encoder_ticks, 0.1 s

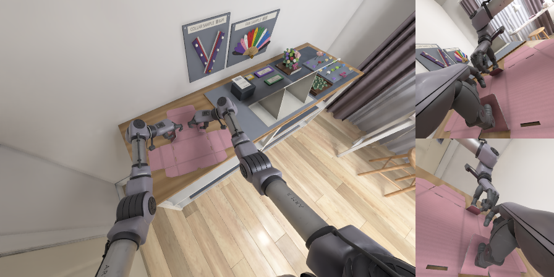R joints 48 1 48 60 -79 -76, 668 -97 821, 12 39 -91, 27 87 41, 24, tips 15 20 108, 23 73 109, 5 44 75, -11 40 66, -27 38 60. L joints 47 -7 50 53 -74 -73, 667 16 822, 13 -39 -91, -28 87 -41, 24, tips 16 -20 108, 23 -73 110, 5 -43 74, -11 -40 66, -27 -37 60. Torso joints 554. Base. Camera 222 -21 1490, 46 -15 -87, -32 -95 0
2590,2063,2599,2727,1154,1178,24,15,20,108,23,73,109,5,44,75,-11,40,66,-27,38,60,2579,1968,2614,2646,1209,1220,24,16,-20,108,23,-73,110,5,-43,74,-11,-40,66,-27,-37,60,554,0,0,2048

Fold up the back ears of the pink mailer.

2611,2065,2494,2805,1201,1085,23,15,20,108,23,73,109,5,44,75,-11,40,67,-27,37,60,2602,1977,2504,2742,1266,1123,24,15,-20,108,23,-74,109,5,-43,74,-11,-39,66,-27,-37,59,554,0,0,2048
